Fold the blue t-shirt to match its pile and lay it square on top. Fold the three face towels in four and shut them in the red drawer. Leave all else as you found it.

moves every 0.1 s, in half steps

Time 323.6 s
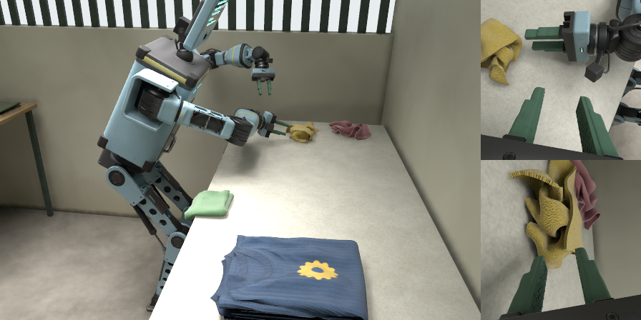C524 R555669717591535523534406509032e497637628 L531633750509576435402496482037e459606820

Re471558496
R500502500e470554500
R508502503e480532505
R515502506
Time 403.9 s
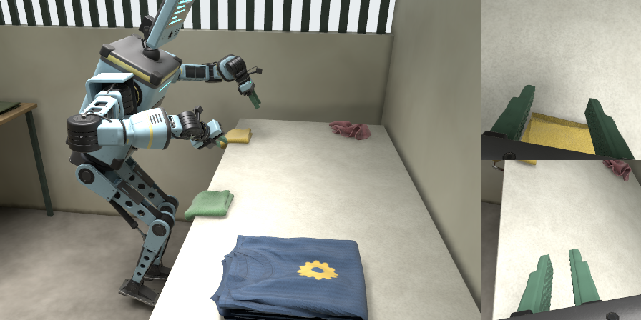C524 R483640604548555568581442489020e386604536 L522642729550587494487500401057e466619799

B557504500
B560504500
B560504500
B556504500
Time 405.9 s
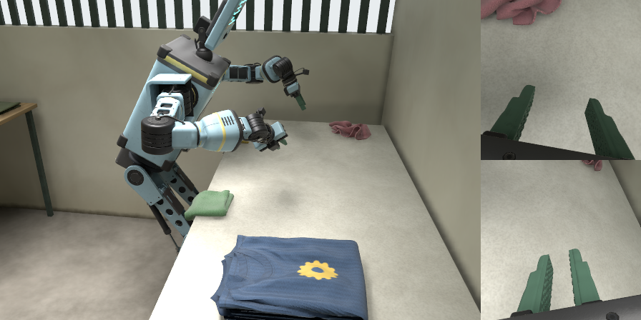C524 R539640599548555568581443489020e439604532 L579643725549587494487500401057e519619795

B517500500
hold
hold
hold
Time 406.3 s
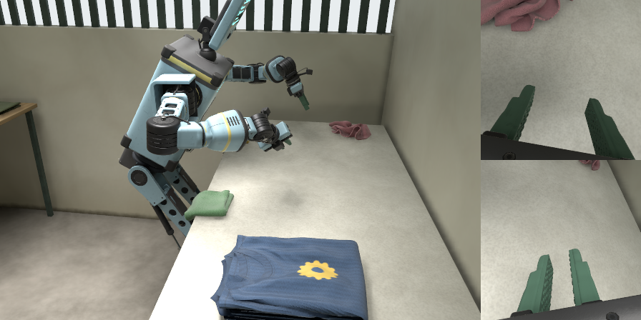C524 R540640599548555568581442489020e443604531 L580642725550587494487500401057e524619794

hold
hold
hold
hold
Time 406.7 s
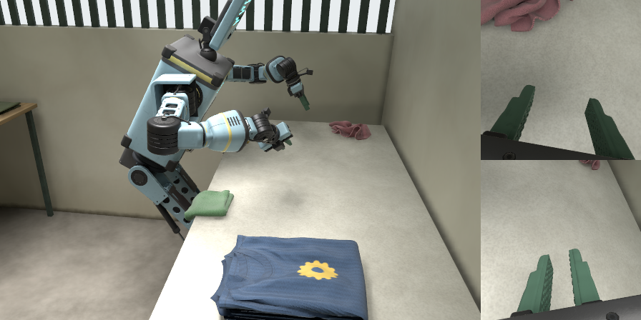C524 R541640599548555569581443489020e443604531 L580642725549587494487500401057e524619794

hold
hold
L509500493500494498469
L516498484497488496500
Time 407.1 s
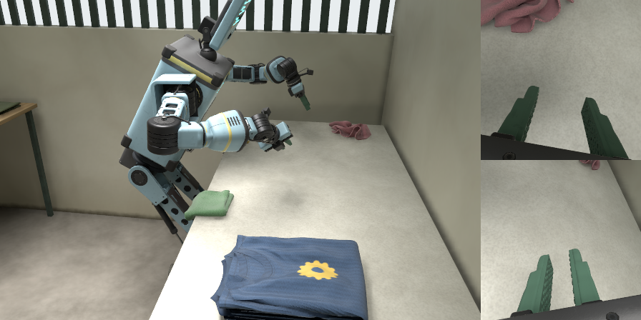C524 R541640599548555568581443489020e443604531 L581642723550586495490500401041e524620793

L522500481497486494500
L524500481497486494500
L526500480497484492500
L528500480497482492500
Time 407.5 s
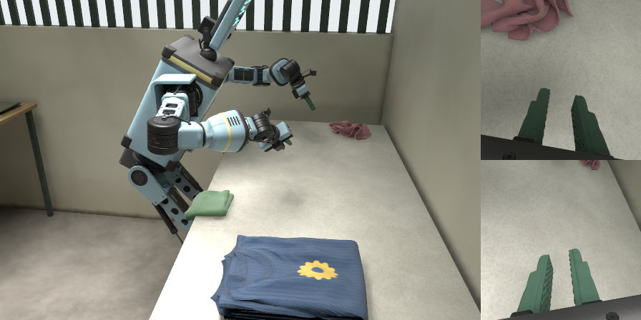C524 R541640599548555568581443489020e443604531 L587643719555584499501498400026e529621787

L530502480495480493500
L534502479495478491500
L538504481497474490500
L542506482494472489500
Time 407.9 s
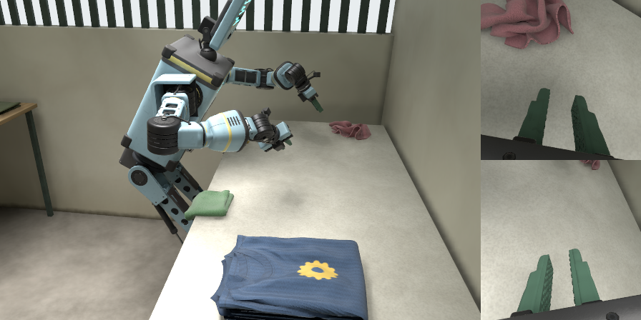C524 R541640599548555568581443489020e443604531 L595643715559580507519494402026e533623779

L546508482494472489500
L546510484494470489500e519504457
L549510488494468487500e518502455
L549510489494468485500e516506453
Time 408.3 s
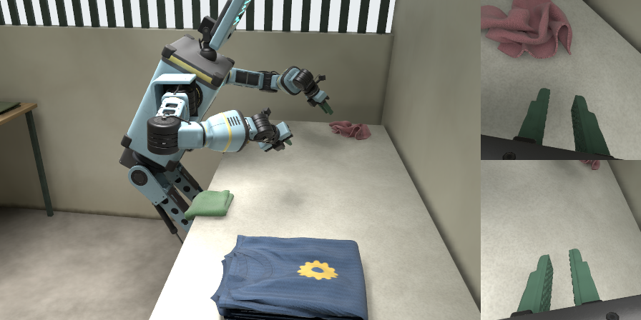C524 R541640599548555568581443489020e443604531 L605646712563575518541488410026e537624769

L549514491494468487500e516508452
L550514493494468487500
L550516495494468487500
L548516496494470487500
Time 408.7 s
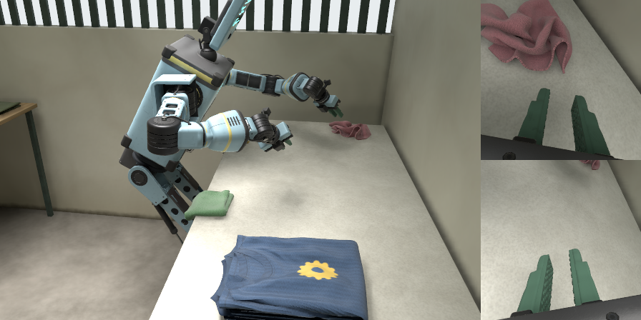C524 R541640599548555568581443489020e443604531 L615649711564571529558480421026e541626758

L544518496494474489500
L540520499497480490500
L539526505497490494500
L538532511
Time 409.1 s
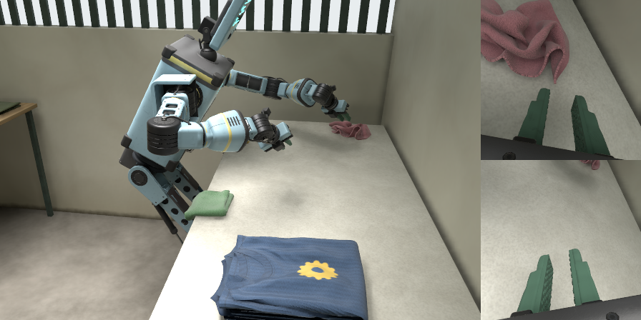C524 R541640599548555568581443489020e443604531 L624654711563568537568474431026e542627749

L535536518500500500500
L531540518
L529538520e499504496
L527536521e500502498
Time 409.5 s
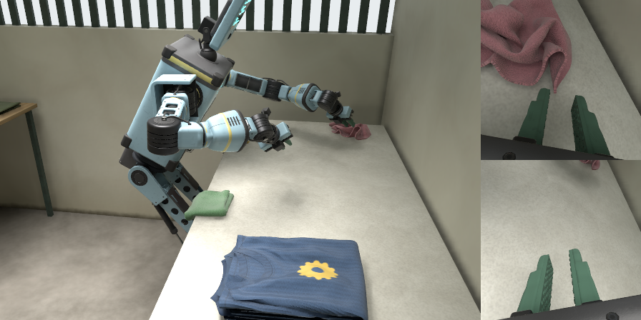C524 R541640599548555568581443489020e443604531 L632663716563568537568474432026e542629747

L525532521
L518530518
L511516511
hold
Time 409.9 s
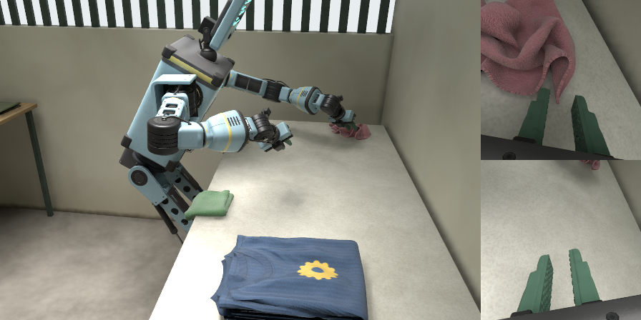C524 R541640599548555568581443489020e443604531 L635668719563568537568474432026e541630747

hold
hold
L504506503500500500495
L511512505
L515518506
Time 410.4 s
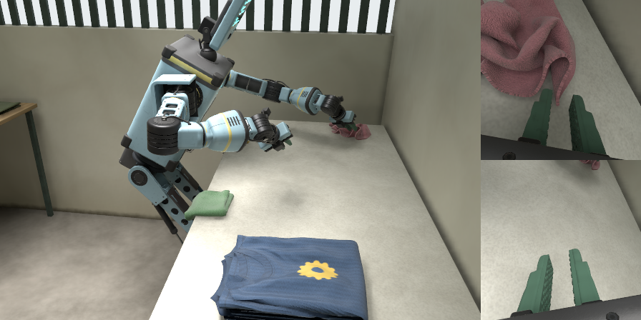C524 R541640599548555568581443489020e443604531 L636669719563568537568474432021e541630746

L517520508
L520524512
L522526513
L522524511
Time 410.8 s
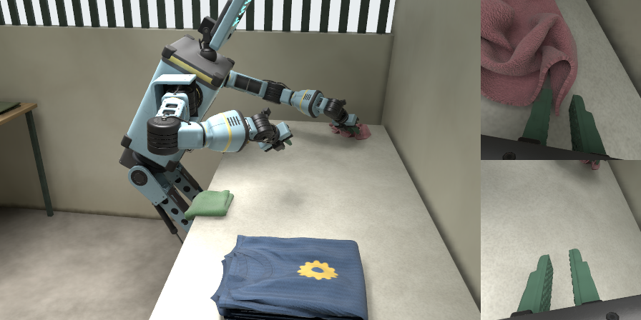C524 R541640599548555568581443489020e443604531 L640673721563568537568474432021e541631742

L520520512
L515516510500502500500
L511512509
L506508503
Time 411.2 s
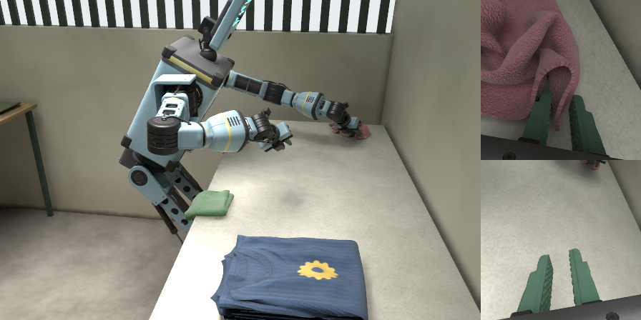C524 R541640599548555568581443489020e443604531 L644678724563568537568474431021e541630738

L502502500
hold
hold
hold
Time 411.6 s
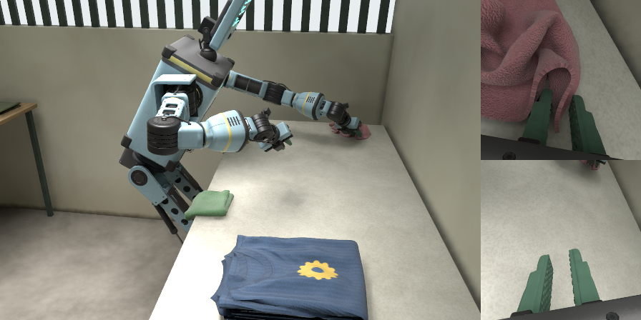C524 R541640599548555568581443489020e443604531 L644678724563568537568474431021e541630738

L500500500500500500480
hold
hold
hold
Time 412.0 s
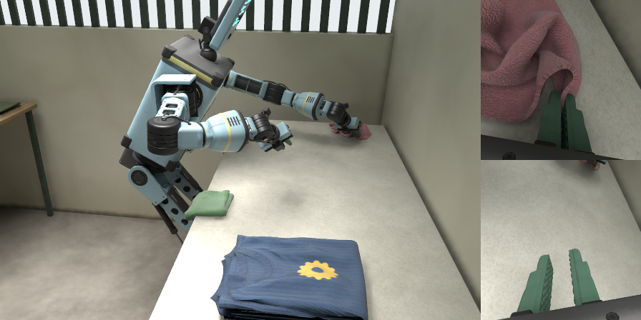C524 R541640599548555568581443489020e443604531 L644678724563568537568474431003e541630738

hold
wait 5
L498488498
L494476499
L492470501
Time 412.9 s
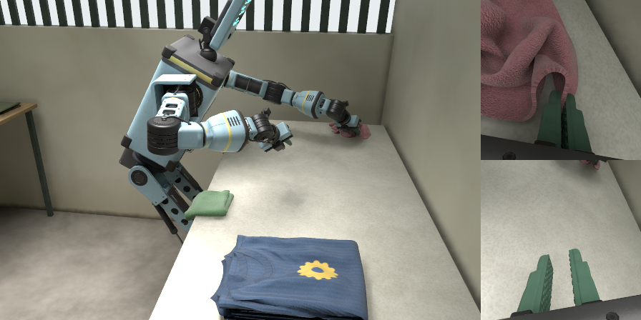C524 R541640599548555569581443489020e443604531 L644676724563568537568474431003e542630740

L492470501
L492468499
L492466499
L492466499
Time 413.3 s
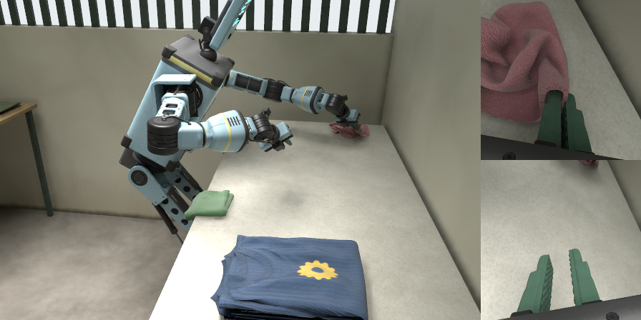C524 R541640599548555569581443489020e443604531 L642668724564568536568474431003e542629744

L490464497e504484516
L488462498e504480518
L488460498500498500500
L486458498
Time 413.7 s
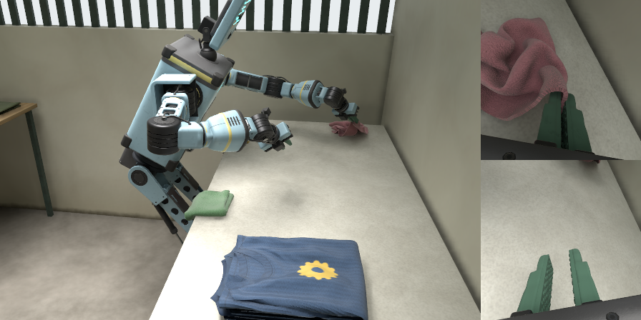C524 R541640599548555569581443489020e443604531 L639659723563568537568474431003e542625747

L484456498
L483452496498500502500
L481450496
L479446497499500504500
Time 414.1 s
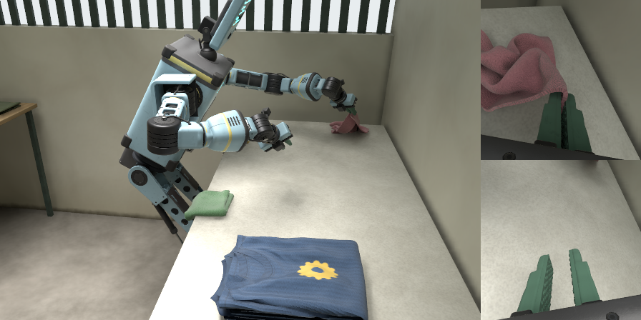C524 R541640599548555569581443489020e443604531 L635649722563569536568474431003e543622751

L477444495497500504500
L475440493496500503500
L473440492496502503500e504472514
L471438492e504470512
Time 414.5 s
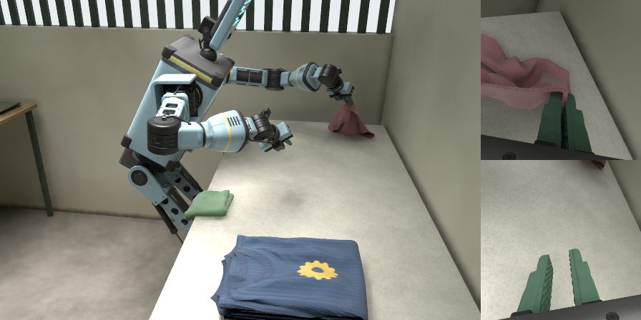C524 R541640599548555569581443489020e443604531 L630635720562571533568474431003e543617754

L468434490497500504500e503470506
L466434490497500504500e503470504
L464434491497500504500
L462436489497500504500
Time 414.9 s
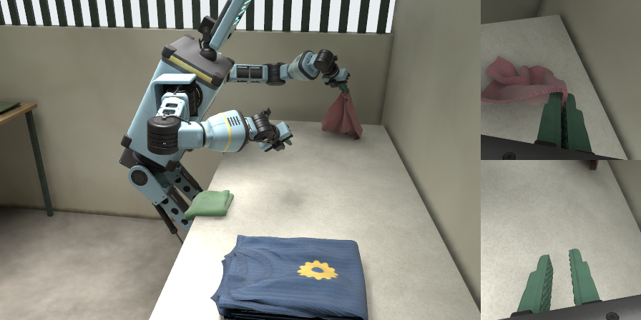C524 R541640599548555569581443489020e443604531 L622621718560574531568474431003e544611755

L460438487497502504500
L460438485496502503500
L458442485497500504500e502466498
L457446483497500504500e500454502
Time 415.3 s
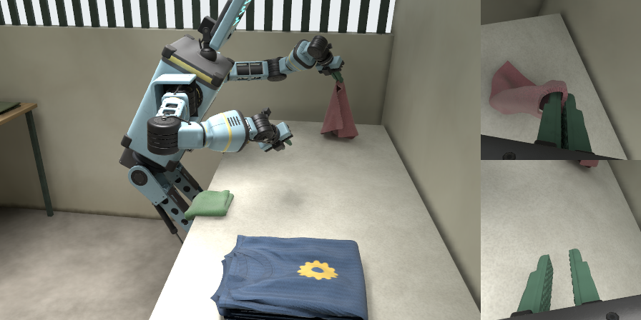C524 R541640599548555569581443489020e443604531 L614609715559576528567474431003e544605755

L455448484497502504500e497446508
L455450484e495444509
L453454480499502504500e493442507
L453456478499502504500e491436507
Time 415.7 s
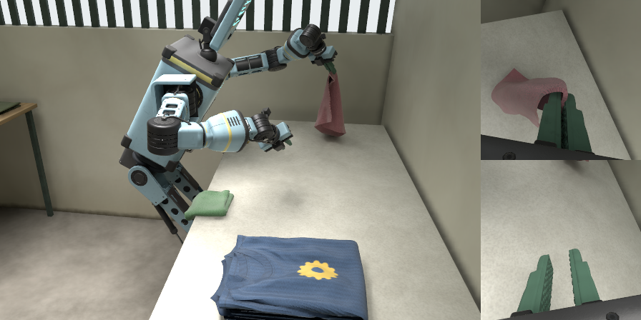C524 R541640599548555569581443489020e443605531 L603597711557578526567474430003e543593757

L453456478497502504500e486432504
L453458478497500504500e484434502
L452464476497500504500e484440498
L452462474499502504500e481440496
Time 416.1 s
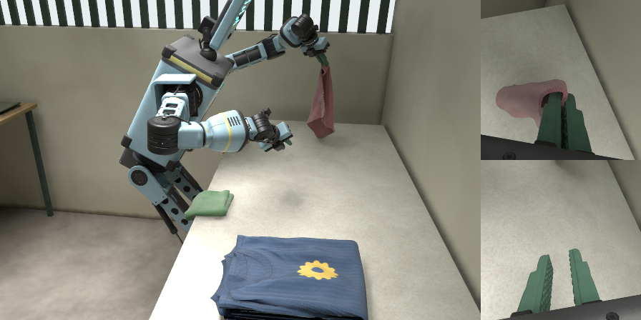C524 R541640599548555569581443489020e443604531 L592588705555580524567475430003e540579757

L454468476499502504500e483450494
L457468477499502504500e483454492
L457470477499502504500e483456490
L456474475e485464490
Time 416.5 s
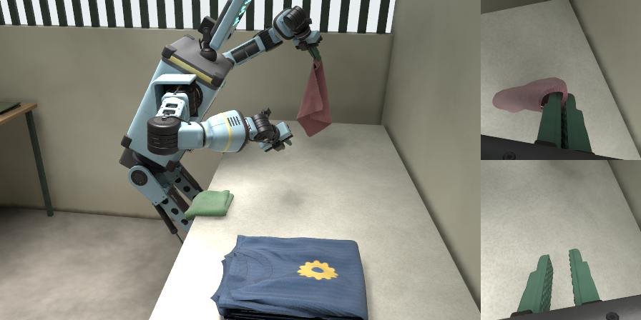C524 R541640599548555569581443489020e443604531 L582582700553582522567476429003e536569756

L459476477498500502500e485466490
L463478479496500503500e485468490
L465480480e485470490
L465482480499502504500e486472488
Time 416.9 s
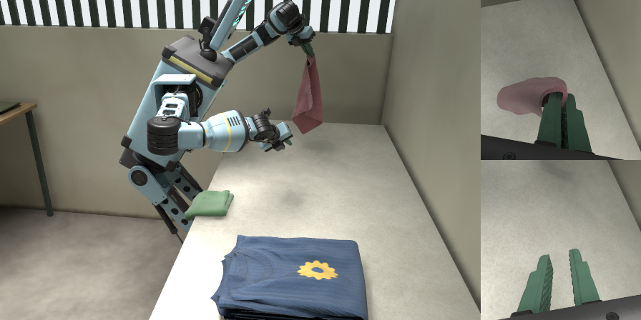C524 R541640599548555569581443489020e443604531 L574577696552583521567476430003e533562754

L467482480e486474488
L469484482e487476490
L469486482498500502500e489480489
L470486484e489480489
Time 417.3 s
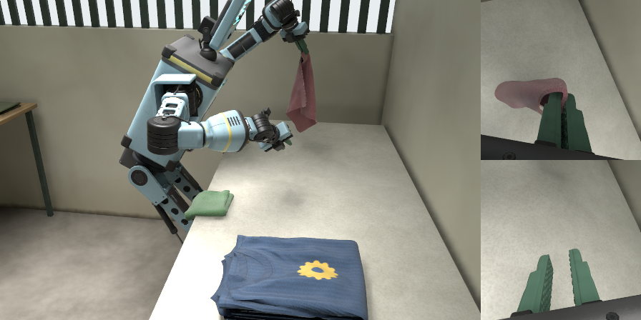C524 R541640599548555569581443489020e443604531 L568574692551584519567476429003e530556751

L472490484e489482489
L474490485500502502500e489482489
L476490485e489484491
L485492490
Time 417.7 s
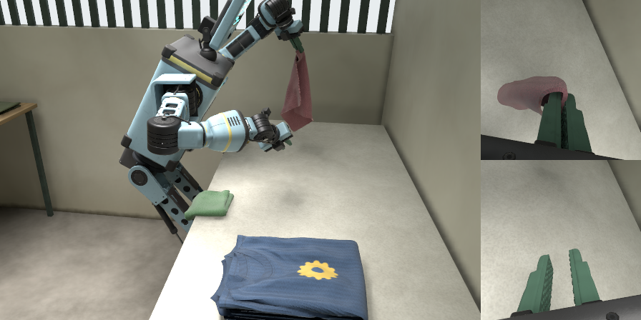C524 R541640599548555569581443489020e443604531 L562571688550585519566477429003e527552749

hold
hold
hold
hold
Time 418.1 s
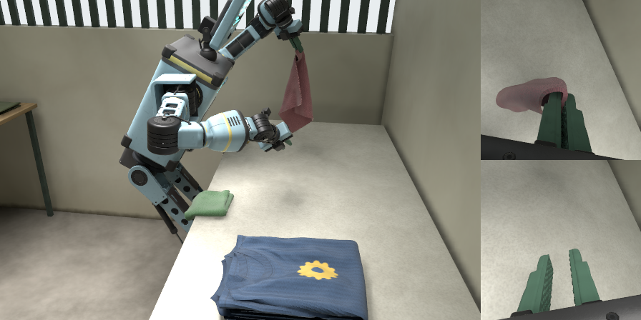C524 R541640599548555568581443489020e443604531 L562571688550585519566477429003e527552749

hold
hold
hold
hold
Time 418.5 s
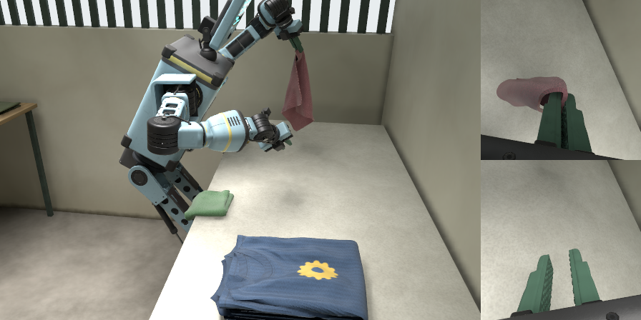C524 R541640599548555568581443489020e443604531 L562571688550585519566477429003e527552749

hold
hold
hold
R508498511504498503512
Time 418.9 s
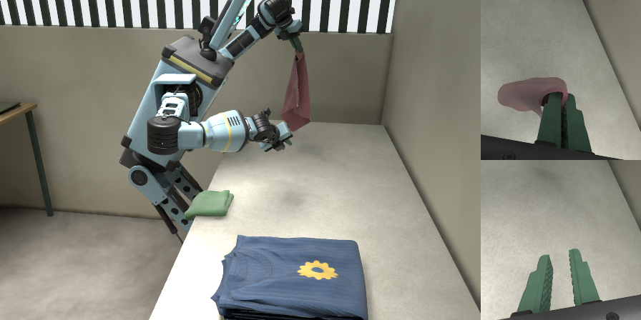C524 R541640599548555569581443489020e443604531 L562571688550585519566477429003e527552749

R517496522511496509500
R524494529514496512500
R527492533516496514500
R529490538520494517500
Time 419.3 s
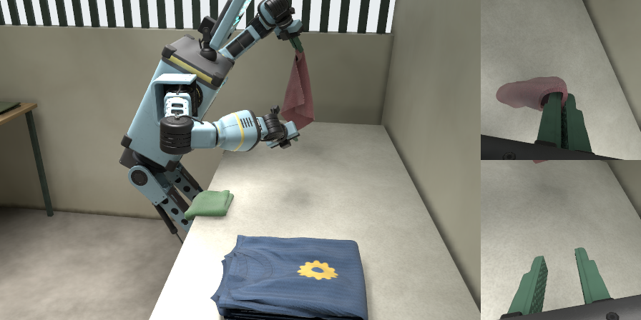C524 R546639606540551576587452486032e452604531 L562571688550585519566477429003e527552749

R534490546523494519500
R541488551525492521500
R544486555527492523500
R546484556529492522500
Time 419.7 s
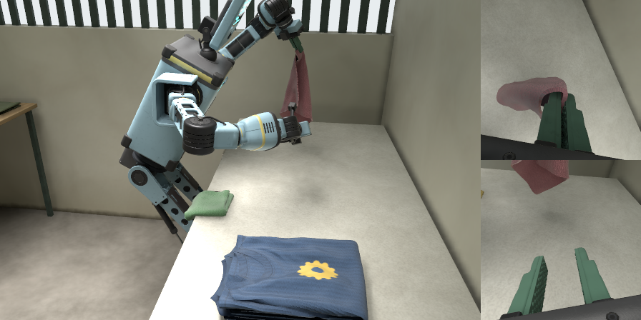C524 R555636617528540587594471483032e468606534 L562571688550585519566477429003e527552749

R544484555527492523500
R541486551525492523500e571534531
R539486547525494521500e561546532
R534488540522496517500e548544530
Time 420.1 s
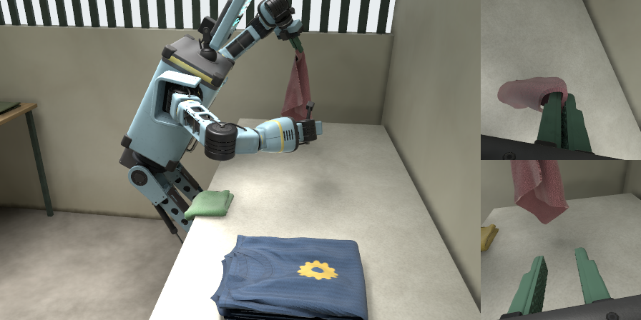C524 R564633628517526595598490485032e484613541 L562571688550585519566477429003e527552749

R529488535518496514500e540538529
R522492529514496512500e532536526
R519494524511496511500e525530523
R512496513507498505500
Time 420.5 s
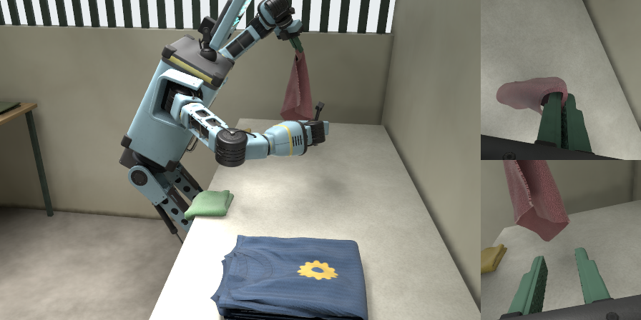C524 R569631634512518598599500487032e491620547 L562571688550585519566477429003e527552749

hold
L498500500
hold
hold
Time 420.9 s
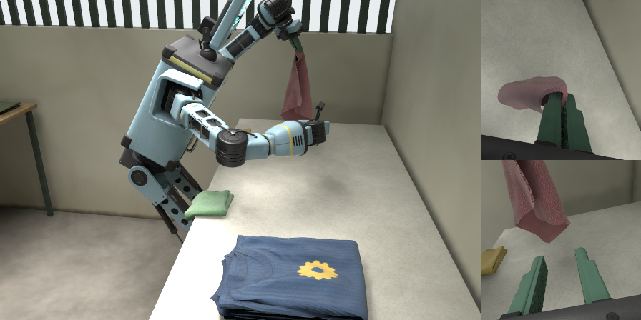C524 R569631634513518598599500487032e492621547 L561571688550585519566477429003e527552749

hold
hold
hold
hold
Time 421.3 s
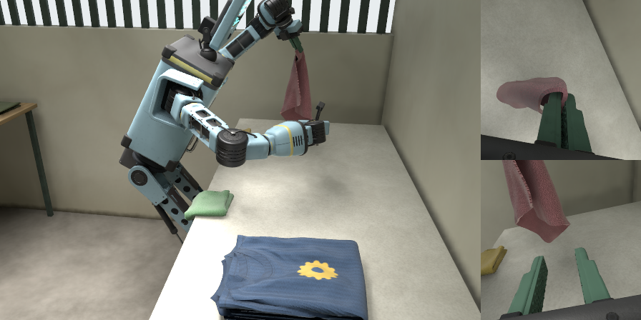C524 R569631634513518598599500487032e492621547 L561571688550585519566477429003e527552749

hold
hold
hold
hold
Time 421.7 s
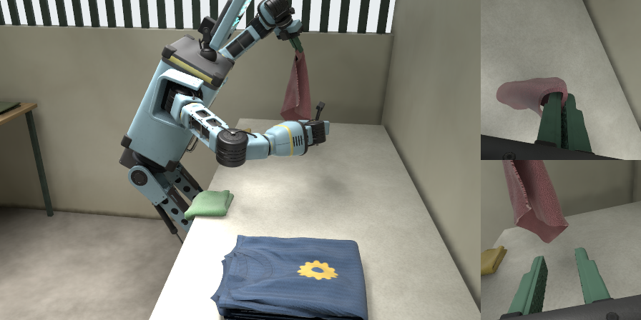C524 R569631634513518598599500487032e492621547 L561571688550585519566477429003e527552749

hold
hold
hold
hold
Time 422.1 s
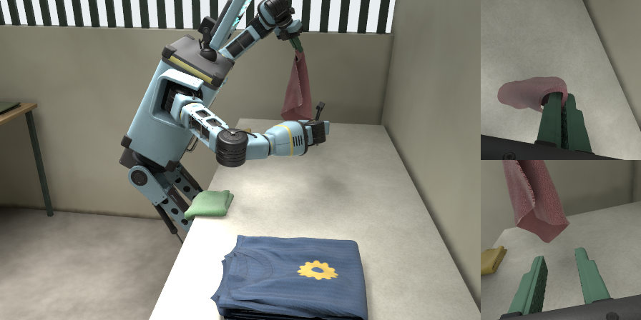C524 R569631634513518598599500487032e492621547 L561571688550585519566477429003e527552749

hold
hold
hold
hold
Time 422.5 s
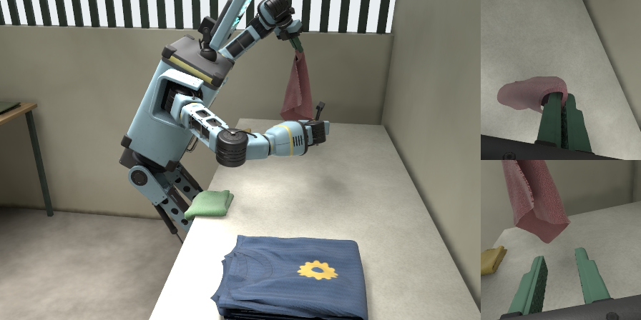C524 R569631634513518598599500487032e492621547 L561571688550585519566477429003e527552749

hold
hold
hold
hold
hold
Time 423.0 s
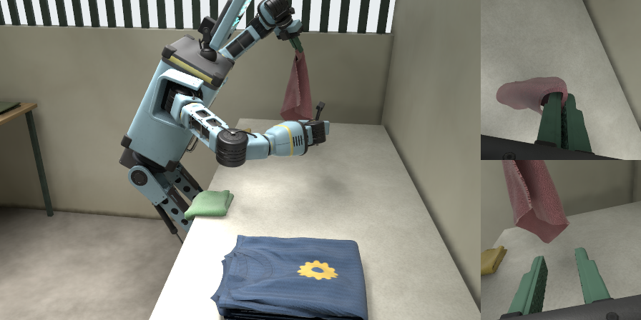C524 R569631634513518598599500487032e492621547 L561571688550585519566477429003e527552749

hold
hold
hold
hold
hold
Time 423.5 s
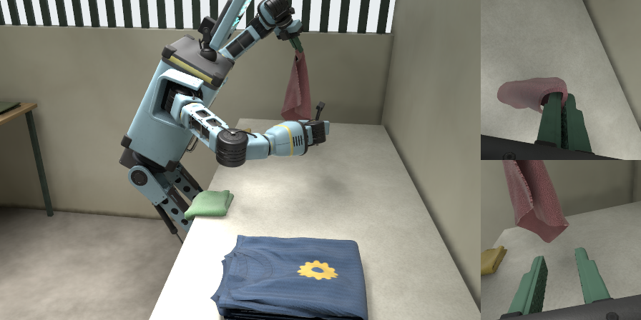C524 R569631634513518598599500487032e492621547 L561571688550585519566477429003e527552749

R497488508502498500500e503508504
R492476517502494500500e507512509
R489468524502490502500e514510512
R490464530502490500500e518510516
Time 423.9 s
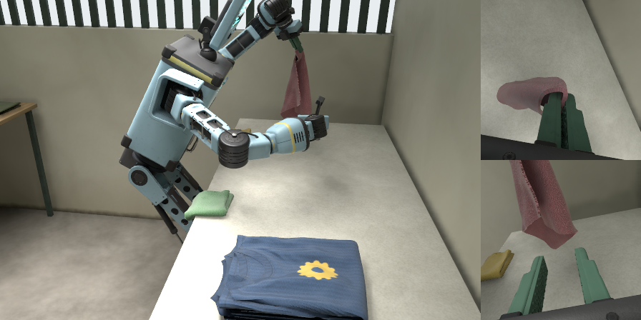C524 R567625638508516598600500492032e493622549 L561571688550585519566477429003e527552749

R487464538502488500500e523516523
R486462544502486500500e528520531
R486470550502484500500e533520536
R489482554504484501500
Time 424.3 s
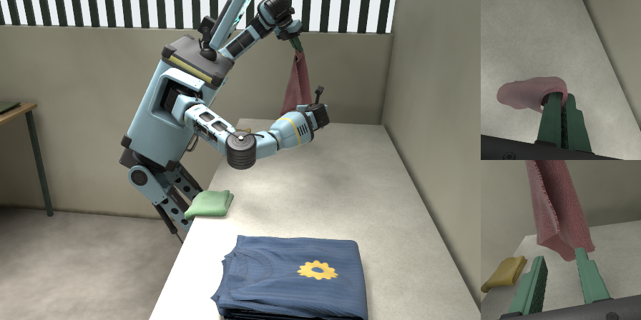C524 R564618648497515599600500503032e499626555 L561571688550585519566477429003e527552749

R491490554502490502500
R493498553500496500500
R494502549
R498506543
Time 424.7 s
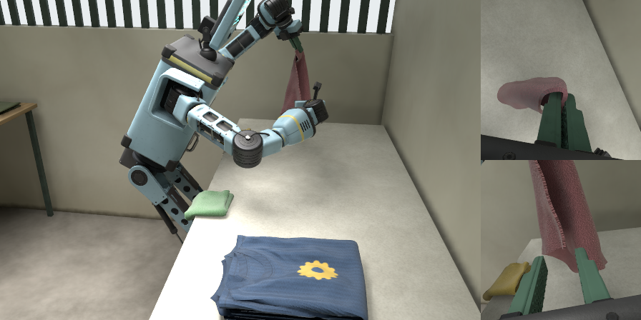C524 R563618658494514599600500506032e505628561 L561571688550585519566477429003e527552749

R499508536
R500510530e510500511
R500506516
hold
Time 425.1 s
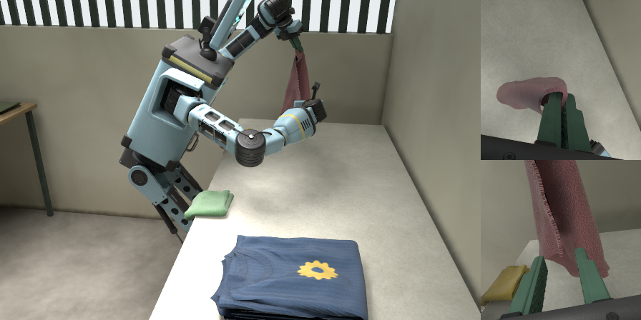C524 R563619664494514599600500506032e507628563 L561571688550585519566477429003e527552749

R500500500
hold
hold
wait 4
R499502508
